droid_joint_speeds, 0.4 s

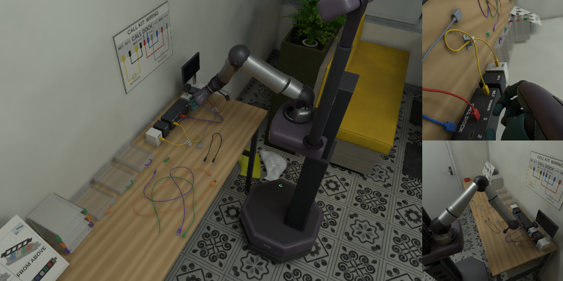R joints -15 60 -34 96 -68 -68 -10, 636 37 923, 66 4 -75, 0 100 5, 10, tips 17 29 107, 18 65 108, 7 43 73, -10 41 64, -22 39 57. Torso joints 764. Base. Camera -123 1251 2112, 32 -62 -72, -88 -47 0

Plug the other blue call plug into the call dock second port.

[0.00, 0.00, 0.00, 0.00, 0.00, 0.00, 0.00, 0.82, 0.002, -0.018, 0.023, -0.003, 0.024, 0.025, 0.000, 0.000, 0.000, 0.000, -0.004, 0.005, 0.002, 0.000, 0.004, 0.000, 0.000, 0.000, 0.000]
